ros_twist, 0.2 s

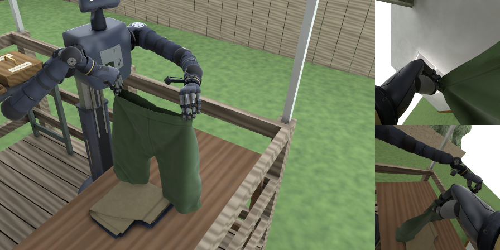R 405 -220 522, 2 22 -97, 63 76 19, 0, tips 16 42 124, 21 51 126, 5 48 126, -12 47 122, -28 49 109. L 736 -179 522, 50 -53 -68, -27 65 -71, 0, tips 15 -39 125, 21 -51 126, 5 -48 126, -12 -47 122, -28 -49 109. Base. Camera 1376 -970 1224, -51 63 -59, 77 63 2

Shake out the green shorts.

right_twist: {linear: {x: -0.002, y: 0.025, z: -0.068}, angular: {x: -0.12, y: 0.03, z: 0.00}}
right_gripper: {position: 0.000}
right_thumb: {thumb_x: 0.000, thumb_y: 0.000, thumb_z: 0.000}
right_index: {index_x: 0.000, index_y: 0.000, index_z: 0.000}
right_middle: {middle_x: 0.000, middle_y: 0.000, middle_z: 0.000}
right_ring: {ring_x: 0.000, ring_y: 0.000, ring_z: 0.000}
right_little: {little_x: 0.000, little_y: 0.000, little_z: 0.000}
left_twist: {linear: {x: -0.005, y: 0.025, z: -0.066}, angular: {x: 0.00, y: 0.00, z: 0.00}}
left_gripper: {position: 0.000}
left_thumb: {thumb_x: 0.000, thumb_y: 0.000, thumb_z: 0.000}
left_index: {index_x: 0.000, index_y: 0.000, index_z: 0.000}
left_middle: {middle_x: 0.000, middle_y: 0.000, middle_z: 0.000}
left_ring: {ring_x: 0.000, ring_y: 0.000, ring_z: 0.000}
left_little: {little_x: 0.000, little_y: 0.000, little_z: 0.000}
cmd_vel: {linear: {x: 0.000, y: 0.000}, angular: {z: 0.00}}
